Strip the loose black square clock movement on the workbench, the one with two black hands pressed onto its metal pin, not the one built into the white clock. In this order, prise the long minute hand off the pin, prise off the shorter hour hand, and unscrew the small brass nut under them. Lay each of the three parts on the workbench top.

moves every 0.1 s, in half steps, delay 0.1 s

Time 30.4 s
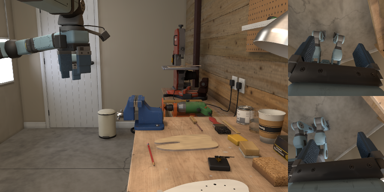C511 R451520431500600500570500428094e432470332 L416538539500600500570500428094e327503585

hold
R502500499
R510498498502502499500
R524496495504508500500
R540496492508512499500
R556496485510514498500
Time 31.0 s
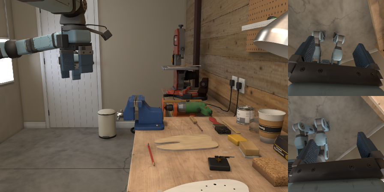C511 R455519430500600502567502426094e432474331 L416538539500600500570500428094e327503585

R571496480512518498500
R583500475513524500500
R595504469513526501500
R605512461515528501500
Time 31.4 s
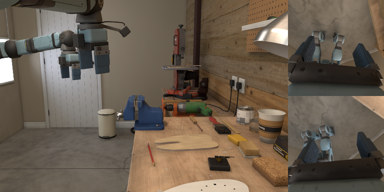C511 R471519425502599512555509417094e433484327 L416538539500600500570500428094e327503585

R612522456515530501500e508566486
R615534453513532501500e516576496
R615548453512532504500e518580502
R614562455510530505500e523578511
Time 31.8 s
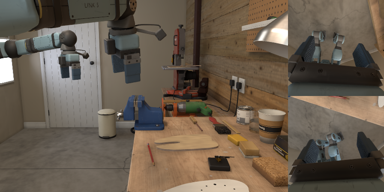C511 R496525415504597523534520408094e436500326 L416538539500600500570500428094e327503585

R611572459507530506500
R605582467504528509500e533578532
R596592477502526510500e535572542
R590592490498524507500e536562551
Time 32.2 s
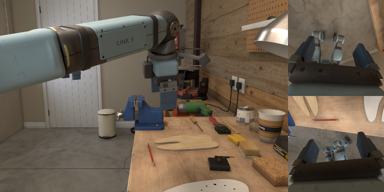C511 R519541406502596527512527404094e443517333 L416538539500600500570500428094e327502585

R581590500494520507500e540552560
R572584509492518507500e543544569
R564576517489516506500e539534571
R558566523487512505500e539524575
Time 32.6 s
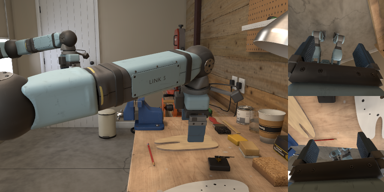C511 R536561407500597523496523403094e452527347 L416538539500600500570500428094e327503585

R550552526486510503500e536514574
R545540528485508501500e531508572
R540528526485508499500e530498568
R534518523485506499500e526494565
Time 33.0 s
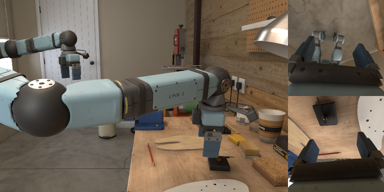C511 R547572412498599513488513402094e460529363 L416538539500600500570500428094e327503585

R531508520487504499500e519492557
R525502516489504498500e516492548
R520498514490504497500e510494537
R514496510492502496500e510490526
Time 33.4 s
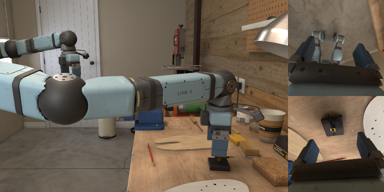C511 R554573416499600503485503401094e463528374 L416538539500600500570500428094e327503585

R510496505495502498500
R505498502
hold
hold
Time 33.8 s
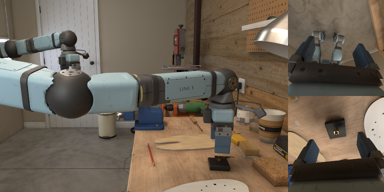C511 R556573418500600500483500401094e464526377 L416538539500600500570500428094e327503585

R500522500500498500478
R500546500
R502554499500498500500
R501550497500498500500
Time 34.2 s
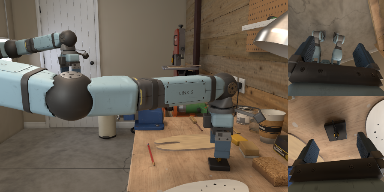C511 R556579418500600500484500401074e464529378 L416538539500600500570500428094e327503585

R500542500
R500534500500498500500
R500526500
R500518500
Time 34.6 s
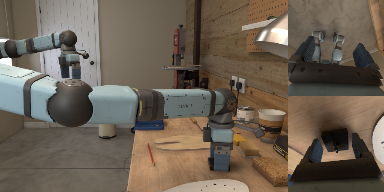C511 R556588417500600500486500401072e464533380 L416538539500600500570500428094e327503585

R500510500
hold
hold
R500506500500500500460
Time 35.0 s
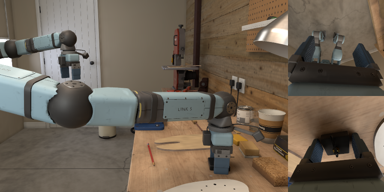C511 R556589417500600500486500401072e464533380 L415538539500600500570500428094e327503585

R500506500500500500460
R500506500500500500460
R500506500500500500460
R500500500500500500490
R500468500500500500490
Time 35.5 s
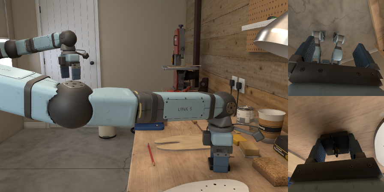C511 R556589417500600500486500401055e464533380 L415538539500600500570500428094e327503585

R497430503500500500490 L506500498501502497500
R488404513 L525502482505508485500
R478398526500498500500e503462480 L549504467508514471500
R469406537500486500500e504462482 L567506458512520457500
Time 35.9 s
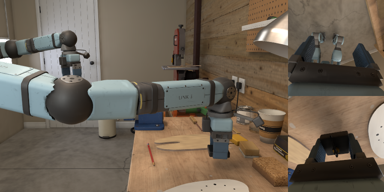C511 R554573420500600500486500401055e464526375 L420538536508600502567496426094e330503583

R463416548501472502500 L576504457515524448500
R453424558501460502500 L575502455518528444500
R446434567500450500500 L574502453517528442500e515510488
R441444571500446500500 L574500453517528442500e515516488
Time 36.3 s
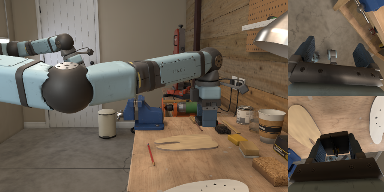C511 R545555431500600500510500401055e464522373 L436539526546589508547483413094e334505580

R440454574501446502500 L574498453517528442500e515528488
R438460579501446502500 L574498453516528441500e520536484
R437466581500446500500 L572500452516528441500
R434472580500446500500 L572498452517528442500
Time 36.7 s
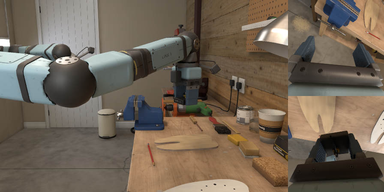C511 R531545448500600500550500413055e465520377 L452539516580560504519480404094e338513576

R433476583500446500500 L571496450517528442500
R435482582498446501500 L569496451517528442500
R433484585501446502500e507494542 L567496451517528442500e522600451
R433488583501446502500e506492545 L568498453513524450500e526598437
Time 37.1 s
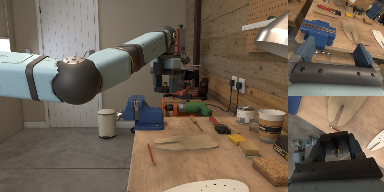C511 R517540466500600500581499441055e466520385 L467538504597522490492490401094e343531568

R433490583500446500500 L567500456511518462500
R436492580500454500500 L569504461507510478500
R441496571500466500500 L572504469502502493484
R453498556500482500500 L573502477
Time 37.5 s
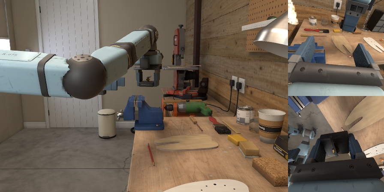C511 R502538484500600500597500475055e467520396 L483538495598500479479500402094e351542551

R466498540 L571500484
R482500522 L558500489
L542500493
L523500498
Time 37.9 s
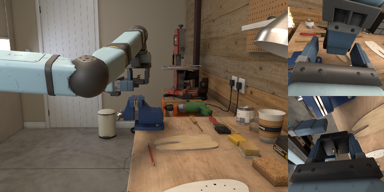C511 R496538492500600500598499480055e467520400 L496538491598500479479500402078e358540536

hold
L501500502
hold
L500500500500500500460
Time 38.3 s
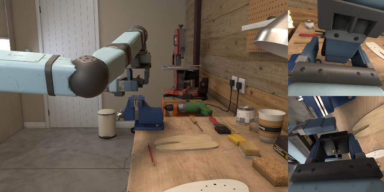C511 R496538492500600500598500480055e467520400 L498538491598500480480500402078e359540535

L500500500500500500460
L500500500500500500460
L501500502500500500490
R500500500500500500510 L500500500500500500490
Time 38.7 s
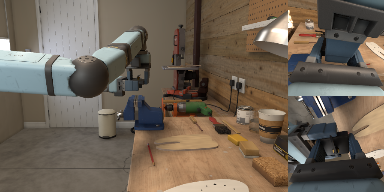C511 R496538492500600500598500480055e467520400 L498538491598500479479500402055e359540535

L500500500500500500490
hold
hold
R500498500
R500490500e501486497
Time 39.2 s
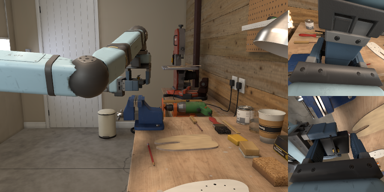C511 R496538492500600500598500480065e467520400 L498538491598500480480500402055e359540535

R500478500e502474499
R500472500e502470499
R500472500501500502460e502470499
R500478500501500502460e500478496
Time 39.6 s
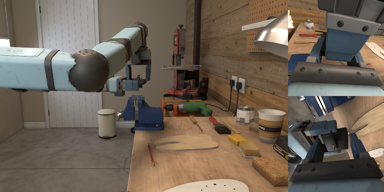C511 R496533492500600500598500480065e468514400 L498538491598500479479500402055e359540535

R499484498500500500464e500482496
hold
hold
hold
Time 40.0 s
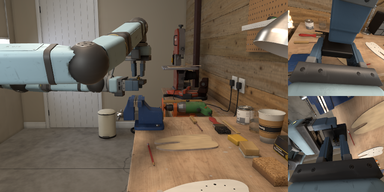C511 R496530491500600500598500480020e468512400 L498538491598500479479500402055e359540535

hold
hold
hold
R499498503
R501498502500500500480
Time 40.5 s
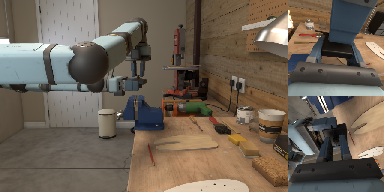C511 R496530492500600500598500480020e468512400 L498538491598500479479500402055e359540535

R501500502
hold
hold
hold
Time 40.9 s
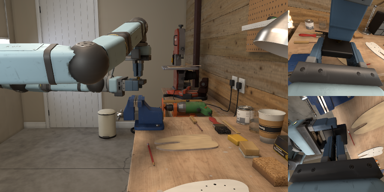C511 R496530492500600500598500480006e468512400 L498538491598500480480500402055e359540535

hold
R500498500
R500490500
R500480500e499480498
R500470500e499466498
R501468497e499470496
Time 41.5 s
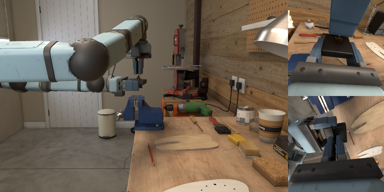C511 R496526492500600500598500480006e468508400 L498538491598500479479500402055e359540535

R513470482
R529476463
R544494441
R553510425
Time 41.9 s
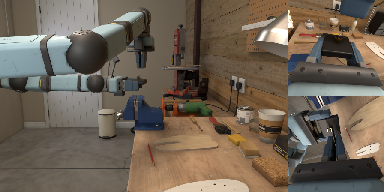C511 R502522484500600500598500480006e468506395 L498538491598500479479500402055e359540535

R557526419
R557536419
R553544420e493514443
R552548423e492512443
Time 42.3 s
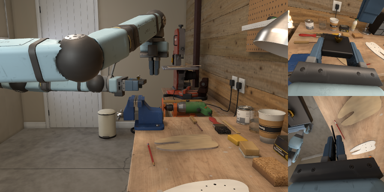C511 R514529466500600500598500480006e466509382 L498538491598500479479500402055e359540535

R548554424e491514448
R547558425e488518451
R544560428e487520454
R541564431e490514461
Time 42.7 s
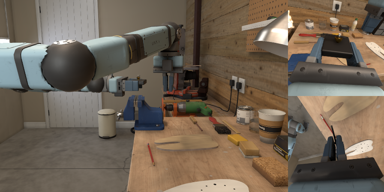C511 R524542449500600500598500480006e464513371 L498538491598500479479500402055e359540535

R537570435
R536574437
R531580441
R528584445
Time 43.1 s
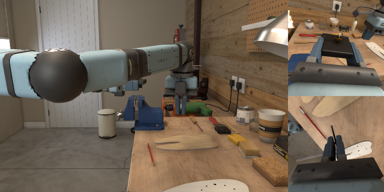C511 R532559435500600500598500480006e462517365 L498538491598500479479500402055e359540535

R525588452
R519592461
R513588472
R508580482
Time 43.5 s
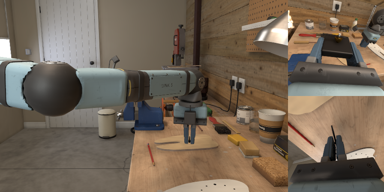C511 R537579426500600500598500480006e460523362 L498538491598500479479500402055e359540535

R504562492
R501544497
R500522500
hold
